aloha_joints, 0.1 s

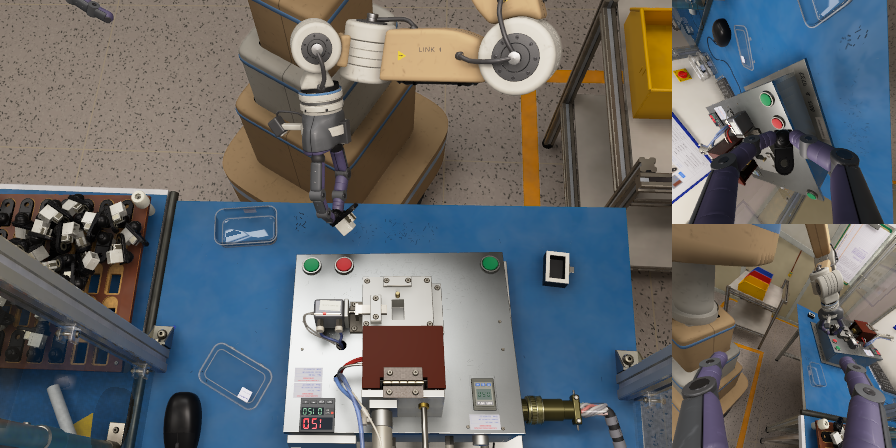R joints 57 38 -49 96 -77 32 99, 325 -86 278, -32 85 -43, 78 49 40, 126, tips 0 -74 146, 0 74 147. L joints 43 49 -85 124 28 -103 61, 406 343 148, 56 44 -70, -75 -8 -65, 12, tips 0 13 145, 0 -15 146. Torso joints 586. Camera 691 625 1063, -27 -27 -92, -56 83 -8
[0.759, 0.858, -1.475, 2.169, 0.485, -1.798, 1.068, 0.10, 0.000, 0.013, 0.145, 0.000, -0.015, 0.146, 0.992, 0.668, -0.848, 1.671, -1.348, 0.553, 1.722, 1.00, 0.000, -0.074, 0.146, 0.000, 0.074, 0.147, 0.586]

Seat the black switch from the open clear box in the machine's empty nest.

[0.758, 0.909, -1.450, 2.190, 0.551, -1.772, 1.239, 0.00, 0.000, -0.001, 0.138, 0.000, 0.006, 0.136, 0.993, 0.668, -0.848, 1.671, -1.348, 0.553, 1.722, 1.00, 0.000, -0.074, 0.146, 0.000, 0.074, 0.147, 0.586]
